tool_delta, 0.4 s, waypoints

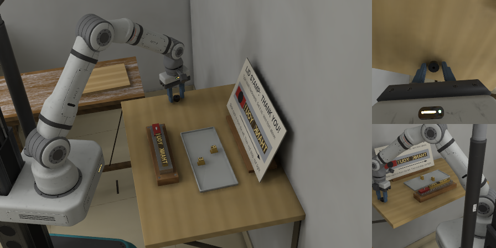R -99 1222 1623, 0 100 0, -87 0 -50, 40. Camera 1242, -3 64 77, 100 5 0

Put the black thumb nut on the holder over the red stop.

R500500500500500500460
